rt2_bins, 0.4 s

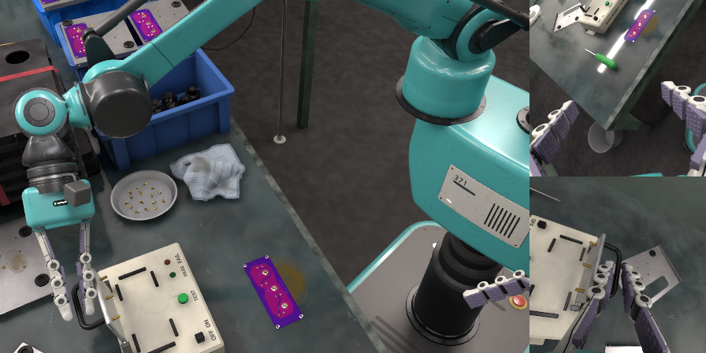R 777 -275 916, 38 64 -67, 92 -33 21, 14. L 457 123 934, 48 -57 -66, -86 -45 -24, 116. Camera 861 157 1568, -48 -47 -74, -71 71 1

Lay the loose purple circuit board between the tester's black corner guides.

0 117 125 162 129 129 128 218 128 128 128 128 128 128 0
